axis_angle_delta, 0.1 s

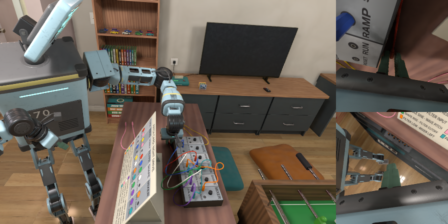R 288 9 185, -16 50 -85, 95 30 0, 0. L 318 505 17, -35 14 -93, -36 -93 0, 14. Base. Camera 1005 -9 781, -68 48 -55, 54 84 7

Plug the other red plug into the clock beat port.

right position: 0.0 0.0 0.0; rotation: 0.38 0.88 -0.27 0.1; gripper: 0.0
left position: 0.2 -0.2 0.0; rotation: 0.51 0.86 0.05 2.8; gripper: 1.3
base: 0.0 0.0 0.0
